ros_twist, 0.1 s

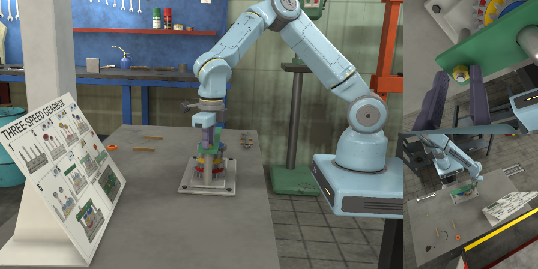R 531 177 143, 0 0 -100, -37 -93 0, 27. Base. Camera 494 1226 448, 6 -96 -26, -100 -6 2

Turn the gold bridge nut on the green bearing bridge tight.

twist: {linear: {x: 0.000, y: 0.000, z: 0.000}, angular: {x: 0.00, y: 0.00, z: 0.00}}
gripper: {position: 0.027}
cmd_vel: {linear: {x: 0.000, y: 0.000}, angular: {z: 0.00}}
